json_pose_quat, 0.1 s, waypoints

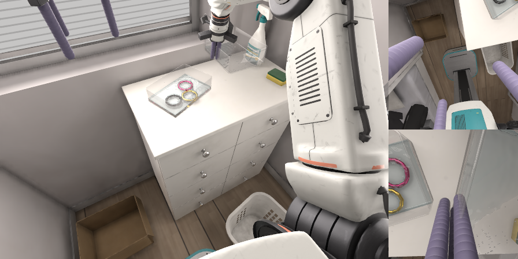R 756 -485 137, 20 -10 -98, 79 -57 22, 9. L 593 -24 372, 0 0 -100, 0 -100 0, 116. Camera 125 -39 548, 57 -31 -76, -48 -88 0
{"right": {"position": [0.756, -0.485, 0.137], "rotation": [0.089, 0.884, 0.454, 0.066], "gripper": 0.009}, "left": {"position": [0.593, -0.024, 0.372], "rotation": [0.001, -1.000, 0.001, 0.000], "gripper": 0.116}}

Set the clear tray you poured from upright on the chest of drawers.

{"right": {"position": [0.778, -0.504, 0.099], "rotation": [0.089, 0.890, 0.440, 0.082], "gripper": 0.000}, "left": {"position": [0.592, -0.025, 0.372]}}
